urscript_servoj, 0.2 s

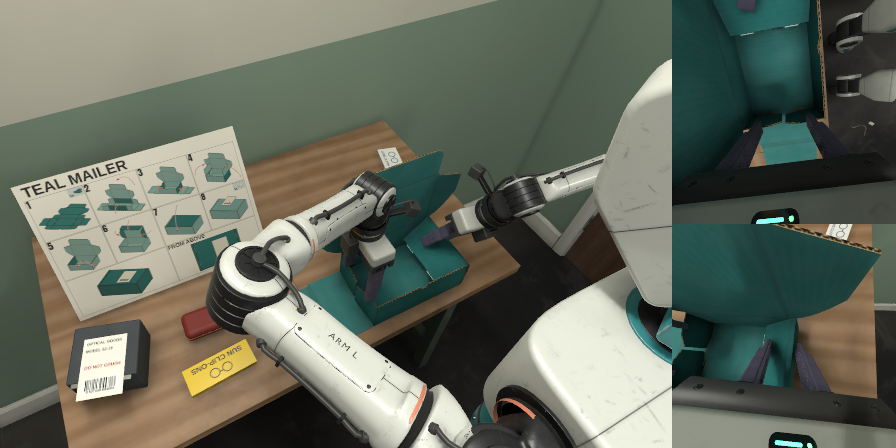R joints 88 40 -106 117 55 -59 91, 484 -88 67, 43 23 -88, 2 -97 -24, 44. L joints 102 30 -113 99 98 -72 -24, 455 129 86, 0 0 -100, -100 -1 0, 81. Torso joints 361. Base. Camera 44 429 890, 54 -31 -78, -45 -89 4
servoj([1.5289, 0.6979, -1.8425, 2.0421, 0.9585, -1.0318, 1.5826]) # right
rq_move(168) # right
servoj([1.7816, 0.5283, -1.9785, 1.7346, 1.7113, -1.2493, -0.4126]) # left
rq_move(93) # left
set_torso([0.361])
set_base([0.000, 0.000, 0.0000])

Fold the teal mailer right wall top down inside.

servoj([1.5365, 0.6167, -1.8623, 1.9978, 0.9670, -1.1174, 1.5841]) # right
rq_move(188) # right
servoj([1.7547, 0.5260, -1.9976, 1.7308, 1.6830, -1.2172, -0.4068]) # left
rq_move(95) # left
set_torso([0.359])
set_base([0.000, 0.000, 0.0002])
